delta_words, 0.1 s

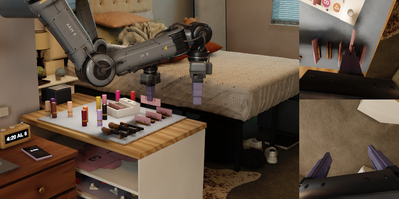R 156 382 1425, 0 100 0, 5 0 100, 94. L 7 560 2055, 1 100 -1, 65 0 76, 2. Base. Camera 1460, 0 27 96, 100 0 0

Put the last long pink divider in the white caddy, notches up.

R right 0 L left 50 up 10 away 16 tipnear 1 cw 5 tipright 1 close 2 B500500500
